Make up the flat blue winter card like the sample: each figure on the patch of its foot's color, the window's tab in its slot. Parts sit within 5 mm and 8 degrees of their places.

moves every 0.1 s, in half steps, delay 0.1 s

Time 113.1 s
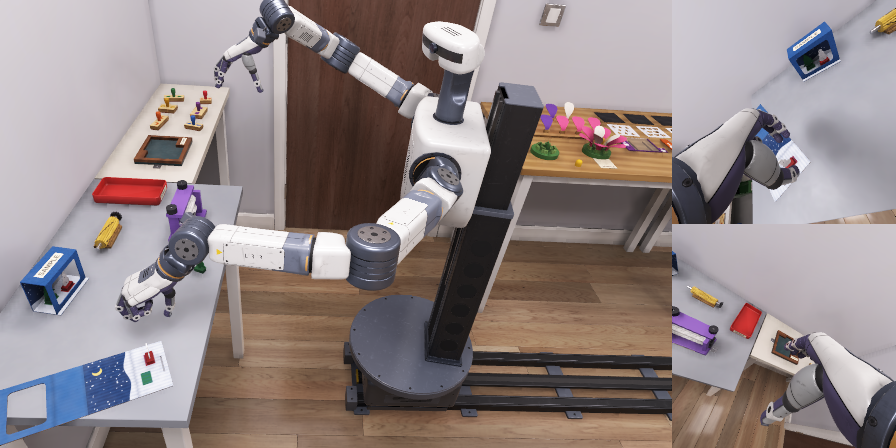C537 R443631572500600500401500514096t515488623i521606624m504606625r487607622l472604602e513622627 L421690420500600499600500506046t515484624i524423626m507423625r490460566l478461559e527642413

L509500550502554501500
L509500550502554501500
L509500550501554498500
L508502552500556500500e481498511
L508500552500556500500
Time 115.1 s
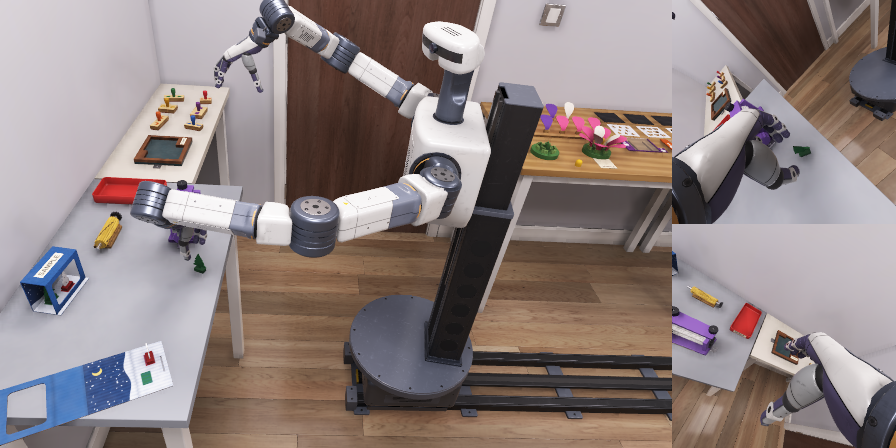C537 R443631572500600500401500514096t515488623i521606624m504606625r487607622l472604602e513622627 L430692471500600500473500404046t515484624i524423626m507423625r490460566l479461559e499646440

L502518514500516500500
L501516506500506500500
L502508501500502500500
hold
hold
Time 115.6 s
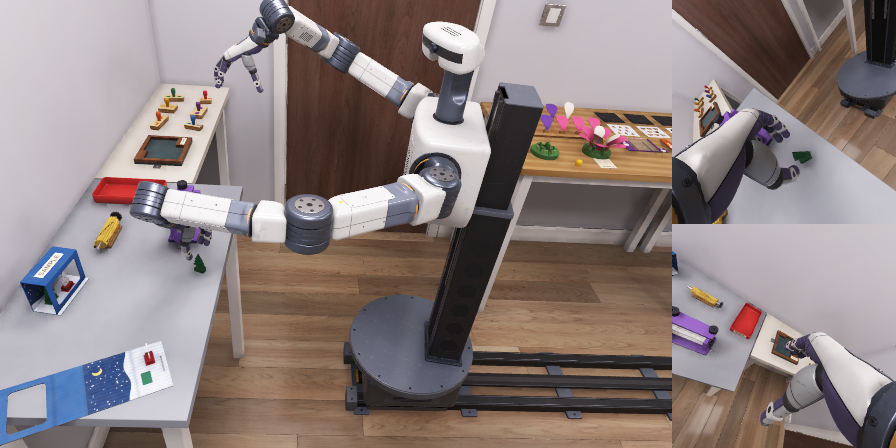C537 R443631572500600500401500514096t515488623i521606624m504606625r487607622l472604602e513622627 L430694473500600500465500406046t515484624i524423626m507423625r490460566l479461559e498647442

hold
L500510500t500495500i500506500m499505500
L502524501
L502544501500498500500i500506500m500505500e501512496
L500556503t500496500i500506500m500505500
L500558503i500506500m500505500
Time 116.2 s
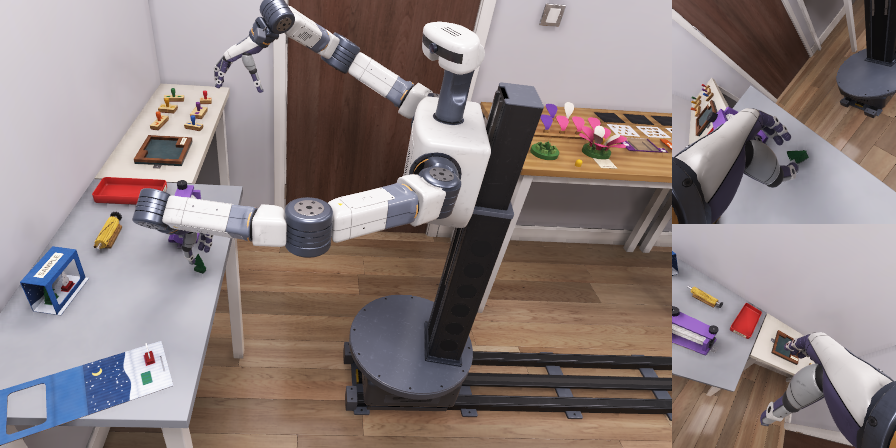C537 R443631572500600500401500514096t515488623i521606624m504606625r487607622l472604602e513622627 L431702474500600500466500406034t515478624i524430626m506429625r490460566l479461559e498650441

L502550501t500497500i500506500m500505500
L503534500t500496500i500506500m500505500
L500520500t500496500i500506500m500505500
Lt500496500i500507500m500505500
Lt500496500i500507500m500505500
